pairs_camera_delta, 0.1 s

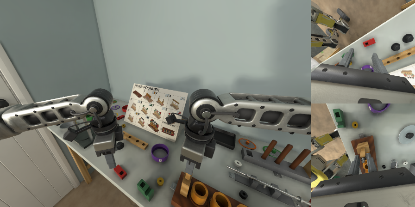R 108 192 320, 0 90 43, 51 -37 78, 21. L -148 184 364, 0 90 44, -25 -42 87, 55. Base. Camera 477, 0 -90 -44

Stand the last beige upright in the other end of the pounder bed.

R: position x=+4 y=-28 z=-13 rotation rx=+0.0 ry=+0.2 rz=-0.4 | L: position x=+0 y=+0 z=+0 | base forward=+0 left=+0 turn_left=+0.0
